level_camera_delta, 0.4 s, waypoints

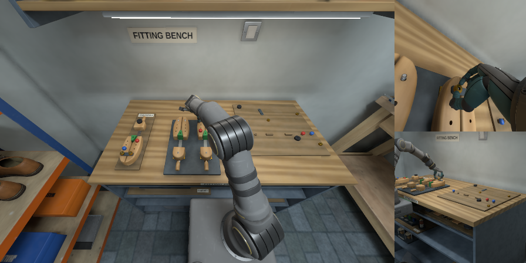R 26 558 570, 0 100 -1, 49 1 87, 11, tips 14 22 91, 15 53 92, 6 38 53. Base. Head 0 49. Camera 622, 0 76 65, 100 0 0

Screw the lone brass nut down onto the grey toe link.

R498502501499395501501t500499500i500503500m500498506 B500500500
